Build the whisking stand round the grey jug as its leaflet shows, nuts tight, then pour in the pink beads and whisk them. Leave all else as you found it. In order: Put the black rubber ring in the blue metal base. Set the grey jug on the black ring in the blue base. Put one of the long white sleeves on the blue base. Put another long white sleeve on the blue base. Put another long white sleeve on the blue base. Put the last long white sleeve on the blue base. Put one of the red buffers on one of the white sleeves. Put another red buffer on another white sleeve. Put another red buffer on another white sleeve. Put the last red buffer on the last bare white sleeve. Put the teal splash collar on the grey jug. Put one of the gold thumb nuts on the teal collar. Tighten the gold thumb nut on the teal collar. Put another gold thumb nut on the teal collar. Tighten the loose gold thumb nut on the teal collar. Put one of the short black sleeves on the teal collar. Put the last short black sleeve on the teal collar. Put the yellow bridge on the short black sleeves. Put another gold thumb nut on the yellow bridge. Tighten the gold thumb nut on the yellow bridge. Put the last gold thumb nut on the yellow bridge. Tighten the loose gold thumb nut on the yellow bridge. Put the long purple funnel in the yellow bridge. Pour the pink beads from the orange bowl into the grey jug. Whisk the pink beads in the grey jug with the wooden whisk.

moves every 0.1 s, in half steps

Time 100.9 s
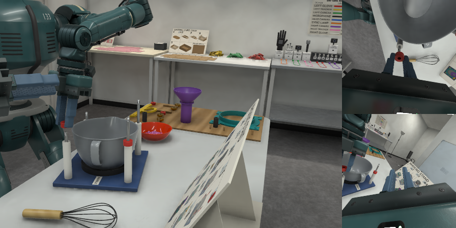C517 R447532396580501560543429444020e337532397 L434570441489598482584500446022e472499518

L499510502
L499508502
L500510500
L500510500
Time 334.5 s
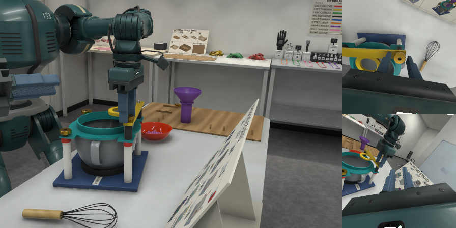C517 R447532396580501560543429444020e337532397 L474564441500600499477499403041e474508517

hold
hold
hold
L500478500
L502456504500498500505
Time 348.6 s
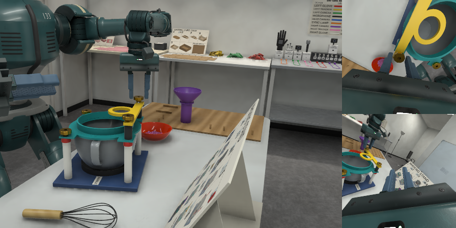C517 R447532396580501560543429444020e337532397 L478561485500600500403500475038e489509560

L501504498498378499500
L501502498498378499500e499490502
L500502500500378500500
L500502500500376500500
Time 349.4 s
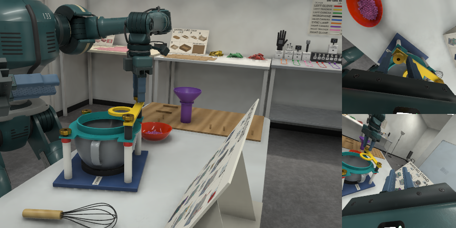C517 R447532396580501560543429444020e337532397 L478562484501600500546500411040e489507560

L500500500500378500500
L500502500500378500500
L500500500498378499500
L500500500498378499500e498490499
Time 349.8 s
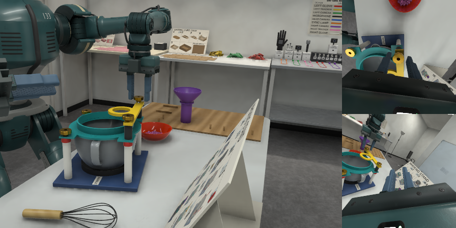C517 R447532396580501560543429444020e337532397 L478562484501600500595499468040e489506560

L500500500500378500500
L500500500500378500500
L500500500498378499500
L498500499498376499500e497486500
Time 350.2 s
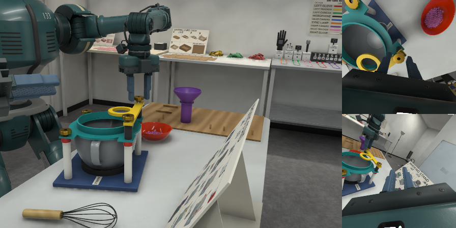C517 R447532396580501560543429444020e337532397 L478562484501600500578499563040e489504560

L500500500499378502500
L500500500499376502500
L500500500500378500500
L500500500500378500500
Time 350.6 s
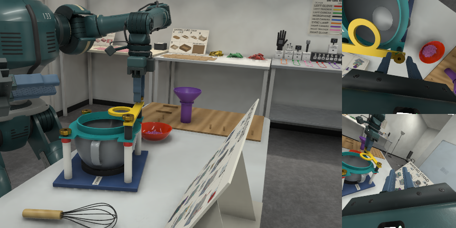C517 R447532396580501560543429444020e337532397 L478562484501600500499500600040e488502560

L500500500500376500500e497484498
L500500500500378500500
L498500499500378500500
L500500500500386500500
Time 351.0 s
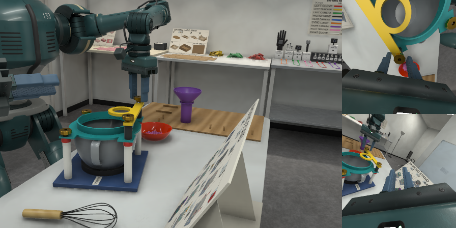C517 R447532396580501560543429444020e337532397 L478562484501600500429501571040e488499559

L500500500500426500500
L500500500500472500500
hold
hold
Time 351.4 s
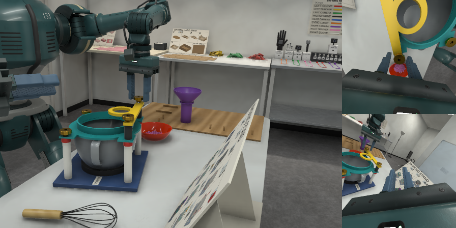C517 R447532396580501560543429444020e337532397 L478562484501600500410501544040e487499559

L500500500500550500460
L500500500500598500500
L500500500500622500500e502508504
L503500500498622499500
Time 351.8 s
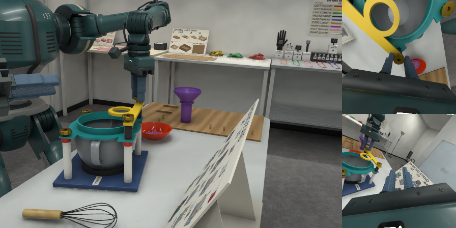C517 R447532396580501560543429444020e337532397 L477562484501600500448500585028e488500559

L503500500498622499500
L503500500498622499500
L503500500498624499500e500504503
L503500500498624499500
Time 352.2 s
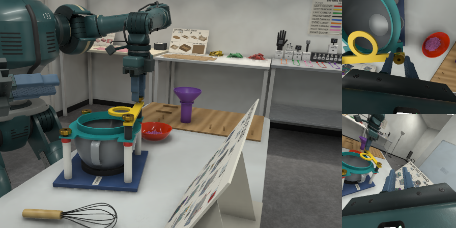C517 R447532396580501560543429444020e337532397 L477562485501600500544500590028e488502560

L503500500498622499500
L503500500498622499500
L503500500498624499500
L503500500498624499500
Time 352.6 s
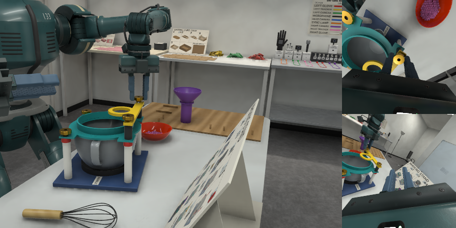C517 R447532396580501560543429444020e337532397 L477562485500600499598500522028e489505560

L501500498498622499500e500502503
L501500498500622500500
L501500498500622500500
L501500498498622499500
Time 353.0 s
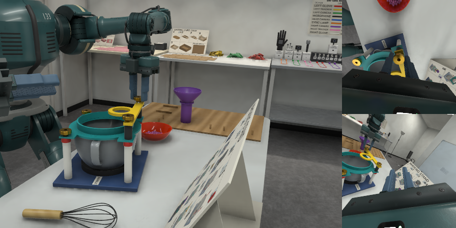C517 R447532396580501560543429444020e337532397 L478563485500600499585500447028e489506560

L501500498500624500500
L501500498501624498500e501504498
L500500500498624499500
L500500500500622500500
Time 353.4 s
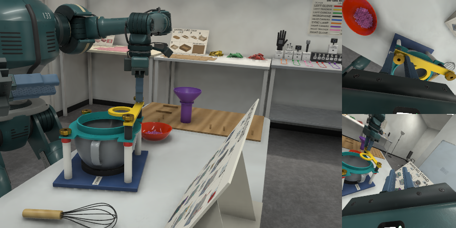C517 R447532396580501560543429444020e337532397 L478563485500600500500500400028e489508560

L502500501500622500500
L502500501500622500500e500502500
L502500501501624498500
L502500501501622498500
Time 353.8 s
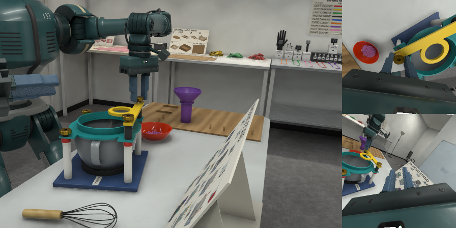C517 R447532396580501560543429444020e337532397 L478563484500600500430500429028e489509560

L502500501501622498500
L502500501501614498500e500500500
L503500502501574498500
hold
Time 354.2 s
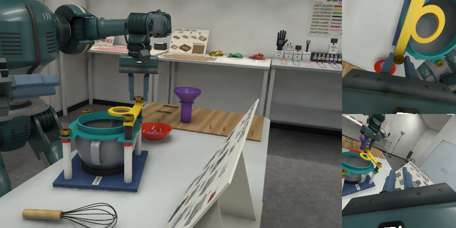C517 R447532396580501560543429444020e337532397 L477563484500600500400500497028e489510559

L503500502498504499500
hold
L503500502501500498500
hold
hold
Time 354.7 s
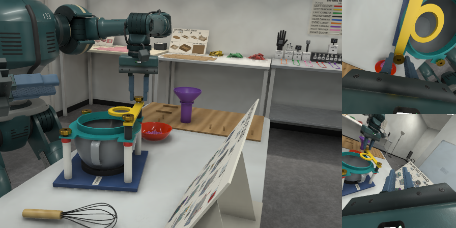C517 R447532396580501560543429444020e337532397 L477563484500600500400500498028e489510560

L506500502501448498514
L506500502501398498512
L506500502500376497500
L502500501498378499500e499490502
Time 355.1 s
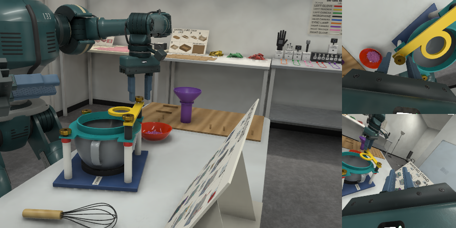C517 R447532396580501560543429444020e337532397 L478563484501600500423501436040e489509560

L499498502498376499500
L499498502500376500500
L499500502500376500500
L500500500497376500500
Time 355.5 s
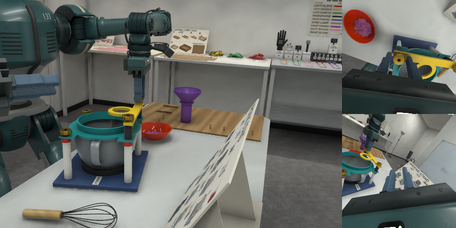C517 R447532396580501560543429444020e337532397 L478562485501600500503500400040e489508560

L500500500497376500500e499490502
L500500500500378500500
L500500500500378500500
L500500500498378499500
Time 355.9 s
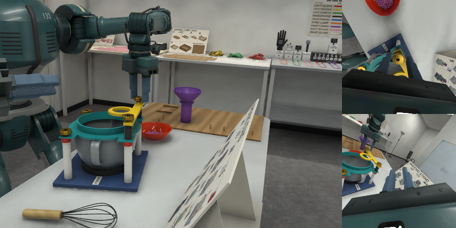C517 R447532396580501560543429444020e337532397 L478562485501600501572499431040e489506560

L500500500498378499500e499490502
L500500500498376499500
L498498499498378499500
L499500502499378502500
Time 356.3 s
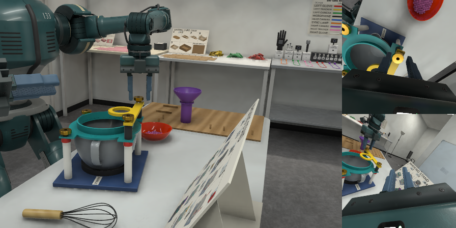C517 R447532396580501560543429444020e337532397 L478562485502600500597498524040e489505560

L500500500499378502500e497486500
L500500500498376499500
L498498499498376499500
L500500500500378500500
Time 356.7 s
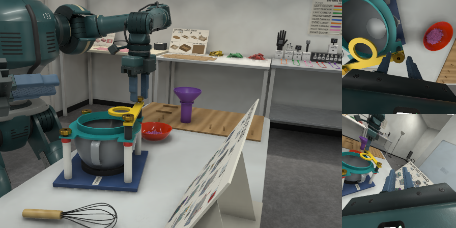C517 R447532396580501560543429444020e337532397 L478562485501600500542500591040e488503560

L502500501500378500500
L500500500500378500500
L498500499498376499500e497486500
L498500499498378499500
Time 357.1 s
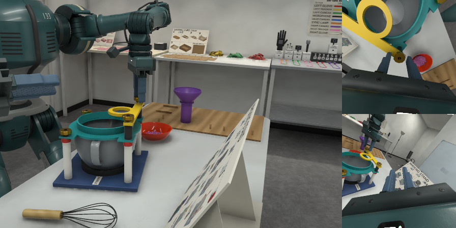C517 R447532396580501560543429444020e337532397 L478562485502600500456501590040e488501560

L500500500500378500500
L500500500499384502500
L500500500500426500500
L500500500500472500500
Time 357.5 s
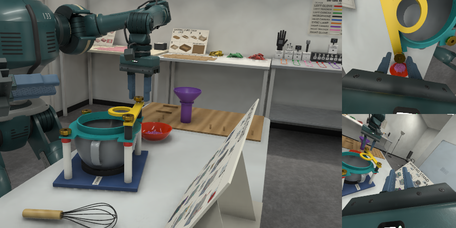C517 R447532396580501560543429444020e337532397 L478562485501600500410501544040e487499560

hold
hold
L500500500500550500460
L500500500500600500500e501506498
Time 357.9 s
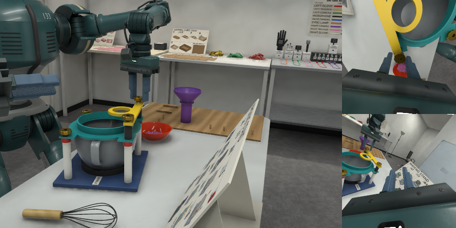C517 R447532396580501560543429444020e337532397 L478562485501600500422501563031e488500560

L501502498500622500500
L502500497500622497500
L502500497500622497500
L501500496500624500500e501506498
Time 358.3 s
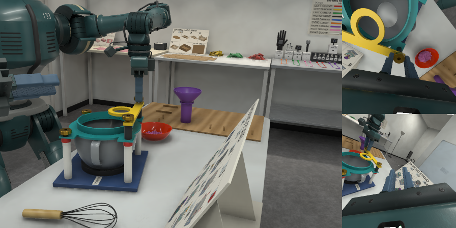C517 R447532396580501560543429444020e337532397 L478562485501600500499500600028e488502560

L501500496500624500500
L501500496500624500500
L500500497500624500500
L500500497498622499500e500504500
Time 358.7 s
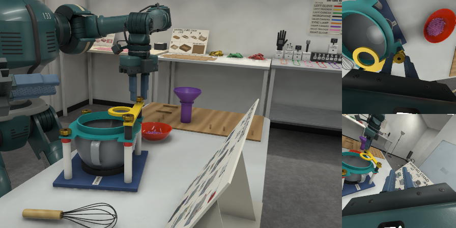C517 R447532396580501560543429444020e337532397 L478562484501600499578500562028e488504560

L497500498500622500500
L497502498500624500500
L498502499500624500500
L497502500500624500500
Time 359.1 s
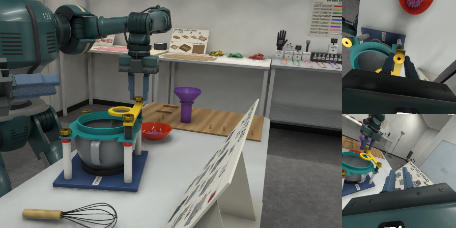C517 R447532396580501560543429444020e337532397 L477562484500600499598500478028e489506560

L497502500500622500500e502506501
L499502502500622500500
L498502503500624500500
L499502504500624500500
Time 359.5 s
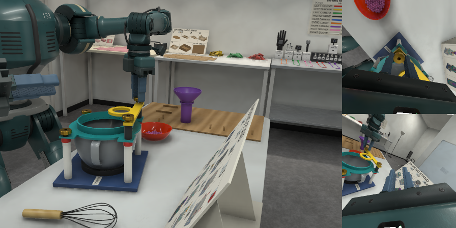C517 R447532396580501560543429444020e337532397 L477563484500600500544500410028e489507560

L500502503501622498500e500502503
L500502503501624498500
L502502504500622500500
L502502504500622500500
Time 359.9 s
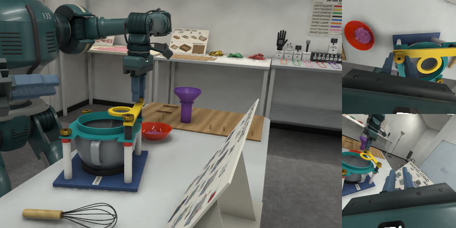C517 R447532396580501560543429444020e337532397 L477563485500600500458500409028e489508560

L502502504501622498500
L505502504501622498500e500500500
L505502504501624498500
L506502502501616498500
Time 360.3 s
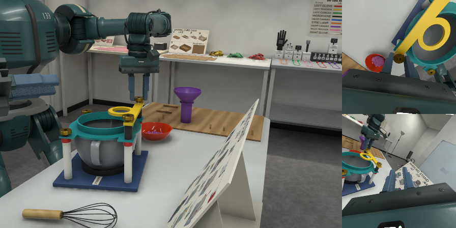C517 R447532396580500560543429444020e337532397 L477563485500600500403500476028e489509560

L506502502501572498500
L506500502501528498500
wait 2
L500500500500500500500
hold
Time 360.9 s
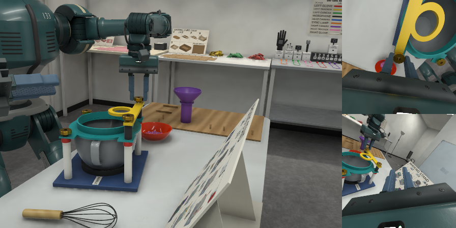C517 R447532396580501560543429444020e337532397 L477563485500600500400500499028e489510560

hold
hold
L503500500501450498514
L504502501501402498512
L504502501498382499500
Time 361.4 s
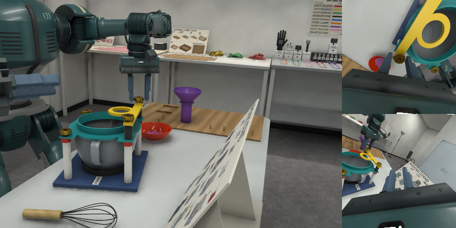C517 R447532396580501560543429444020e337532397 L478563485501600500406501465040e489510560

L500500500498380499500
L498500499498378499500e498488499
L500500497500378500500
L500500500500378500500
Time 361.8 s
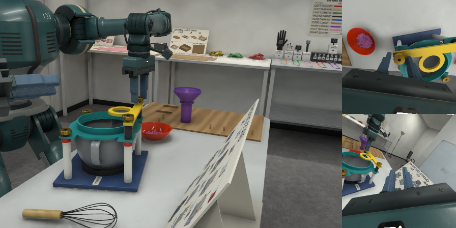C517 R447532396580501560543429444020e337532397 L478563485501600500467501406040e489509560

L502500501498376499500
L500500500498378499500
L500500500498378499500
L500500500498378499500e498486499
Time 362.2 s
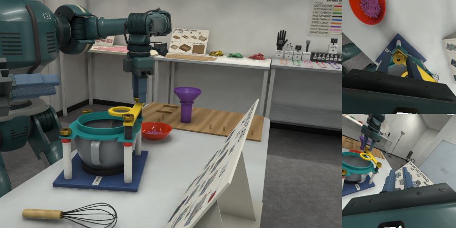C517 R447532396580501560543429444020e337532397 L478563485502600501553500415040e489508560

L500500500498376499500
L500500500497378500500
L500500500497378500500
L500500500498376499500
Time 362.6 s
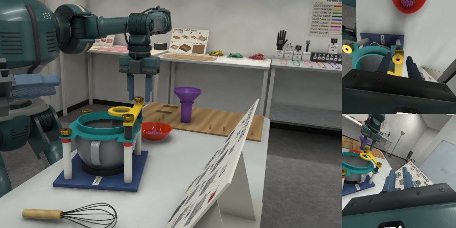C517 R447532396580501560543429444020e337532397 L478563485501600500599499489040e489506560

L500500500500376500500
L500500500498378499500e498490499
L500500500498378499500
L498500499498376499500
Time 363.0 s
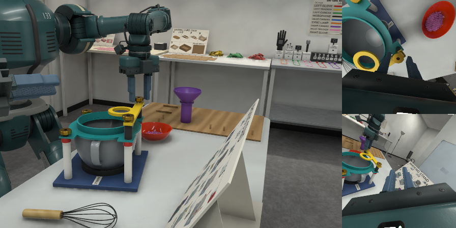C517 R447532396580501560543429444020e337532397 L478563485502600500571499570040e489505560

L500500500498378499500e498490499
L500500500498378499500
L500500500499376502500
L500500500499376502500
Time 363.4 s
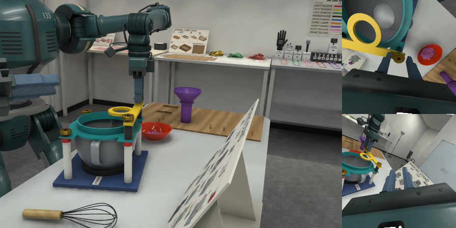C517 R447532396580501560543429444020e337532397 L478563485501600500490500599040e488503560

L500500500500376500500e497486498
L498500499498378499500
L500500500498384499500
L500500500500422500500
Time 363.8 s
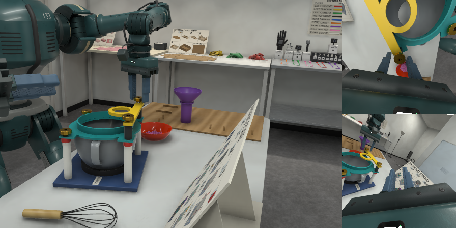C517 R447532396580501560543429444020e337532397 L478563485502600500417501555040e488501560

L500500500500468500500
hold
hold
L500500500500550500460
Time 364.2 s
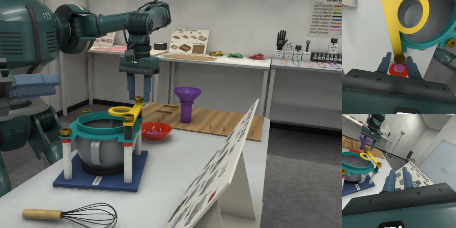C517 R447532396580501560543429444020e337532397 L478563485502600500410501543040e488501559

L501500498500600500500
L501500498500622500500e502506501
L502500497500622500500
L502500497500624500500
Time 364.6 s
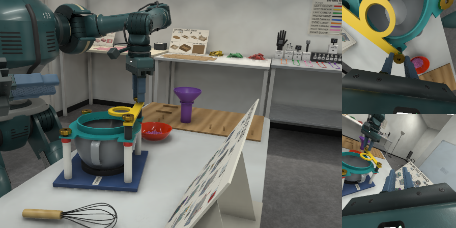C517 R447532396580501560543429444020e337532397 L478563485501600500467500594028e488502560

L502500497500624500500
L501500496500622500500
L501500496500622500500e500502500
L500500497500624500500
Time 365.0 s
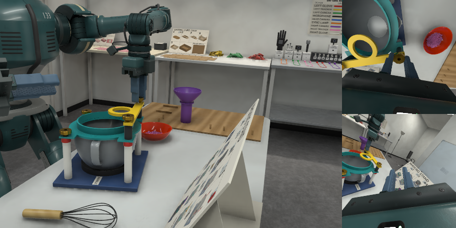C517 R447532396580501560543429444020e337532397 L478563485501600500554500584028e489504560

L500500497500622500500
L500500497500622500500
L498500499500624500500
L498500499500624500500
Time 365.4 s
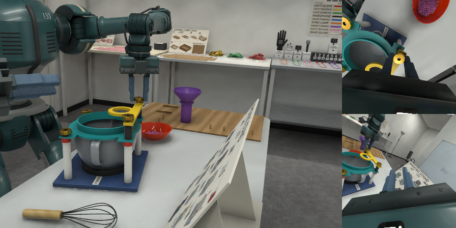C517 R447532396580501560543429444020e337532397 L477563484500600500599500511028e489507560

L498500499500622500500e500500500
L497500500500624500500
L499500502500624500500
L499500502502624501500
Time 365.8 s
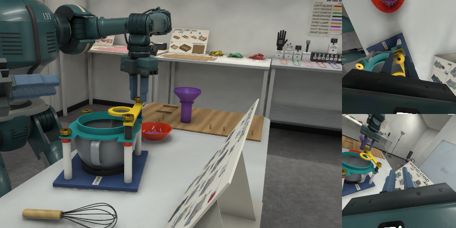C517 R447532396580501560543429444020e337532397 L477563484500600500571500429028e489508560

L500500503502622501500
L500500503502622501500
L500500503502624501500e500500500
L502500504502624501500
